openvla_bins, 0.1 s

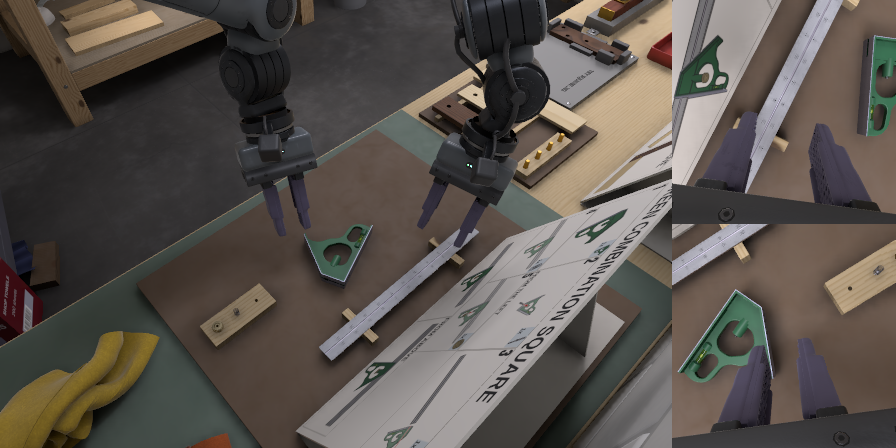R -62 -3 692, 18 89 41, -93 29 -21, 25. L 151 4 690, -28 79 54, -86 -46 23, 45. Base. Camera 622, -1 -63 -78

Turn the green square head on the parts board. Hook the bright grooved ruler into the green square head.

132 130 130 128 128 128 68 129 130 130 122 139 137 122 128 128 128
